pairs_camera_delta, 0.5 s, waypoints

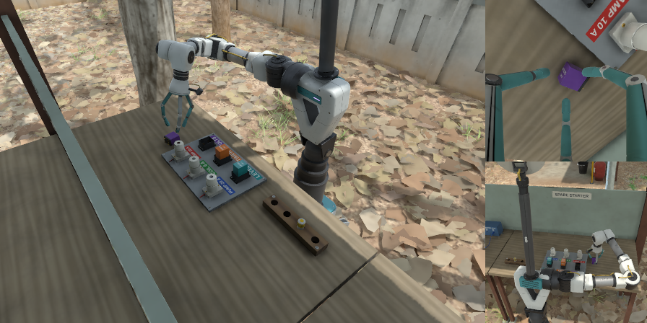R -276 -148 1254, -19 85 49, -67 25 -69, 60, tips 0 -36 199, 32 18 200, -31 18 200. Base. Camera 775, 1 -76 -65

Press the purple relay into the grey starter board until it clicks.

position x=-3 y=+16 z=+9 rotation rx=+0.1 ry=+0.1 rz=+0.0 grip=-1 thumb thumb_x=+0 thumb_y=+0 thumb_z=+0 index index_x=+1 index_y=-1 index_z=+0 middle middle_x=+0 middle_y=-1 middle_z=+0 | base forward=+0 left=-1 turn_left=+0.0
